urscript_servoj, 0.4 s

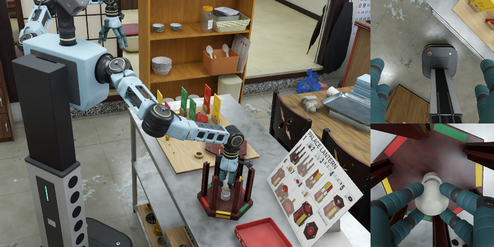R joints 115 124 -128 78 -101 71 -50, 160 -684 104, 0 0 -100, -98 -17 0, 17, tips 19 -17 130, 19 16 130, -19 17 130, -19 -18 130. L joints 119 32 -96 96 -65 97 -25, 440 92 442, 0 0 -100, 0 -100 0, 112, tips 19 66 131, 19 -66 131, -19 -66 131, -19 66 131. Torso joints 811. Base. Camera -1039 -1109 1126, 76 40 -52, 49 -87 5
servoj([2.0135, 2.1631, -2.2261, 1.3561, -1.7602, 1.2468, -0.8713]) # right
rq_move(216) # right
set_thumb([0.019, -0.017, 0.130]) # right
set_index([0.019, 0.016, 0.130]) # right
set_middle([-0.019, 0.017, 0.130]) # right
set_ring([-0.019, -0.018, 0.130]) # right
servoj([2.0712, 0.5516, -1.6707, 1.6822, -1.1292, 1.6877, -0.4353]) # left
rq_move(0) # left
set_thumb([0.019, 0.066, 0.131]) # left
set_index([0.019, -0.066, 0.131]) # left
set_middle([-0.019, -0.066, 0.131]) # left
set_ring([-0.019, 0.066, 0.131]) # left
set_torso([0.811])
set_base([0.000, 0.000, 0.0000])

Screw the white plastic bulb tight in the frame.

servoj([2.0792, 2.1835, -2.2317, 1.3476, -1.8079, 1.2894, 0.1593]) # right
rq_move(249) # right
set_thumb([0.018, -0.009, 0.127]) # right
set_index([0.019, 0.001, 0.124]) # right
set_middle([-0.019, 0.003, 0.124]) # right
set_ring([-0.019, -0.001, 0.123]) # right
servoj([2.0706, 0.5507, -1.6710, 1.6813, -1.1295, 1.6874, -0.4354]) # left
set_base([0.000, 0.000, 0.0002])
